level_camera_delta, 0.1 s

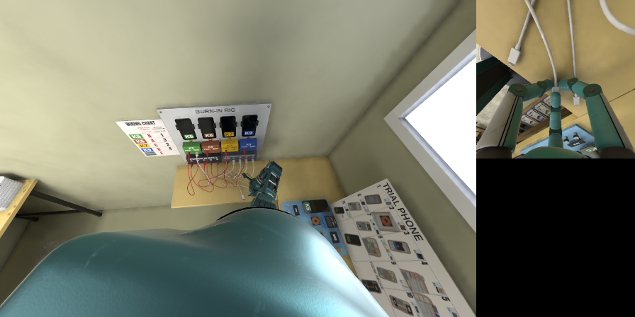R 108 887 325, 4 100 -3, 94 -3 34, 13, tips 0 -14 152, 13 7 152, -14 8 151. Base. Head 22 57. Camera 909, 0 84 54, 100 0 0

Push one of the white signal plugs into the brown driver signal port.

R500484500501500500487t500512495i487492492m510494495 E499500
